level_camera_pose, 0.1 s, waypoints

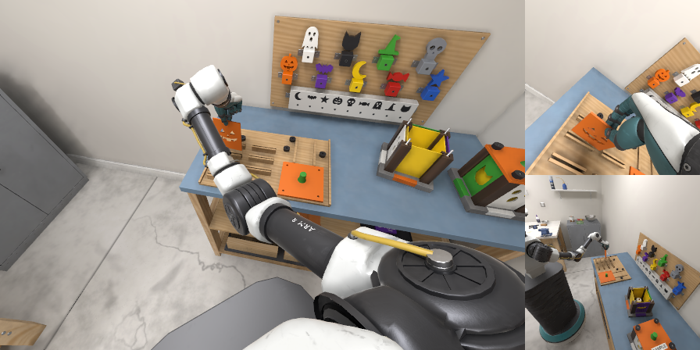R -116 453 612, 0 100 6, 18 -6 98, 0, tips 15 38 123, 21 51 125, 7 50 125, -10 40 60, -21 38 54. Base. Head -29 49. Camera 642, 1 77 63, 100 -2 0
R471613403500600506518494598000t500500500i500500500m500500500r500500500l500500500 B500500500 E500500

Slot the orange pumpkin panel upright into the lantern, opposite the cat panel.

R471613403500600506519494598000t505533482i498484492m497483490l501500500 B500502469 E500499
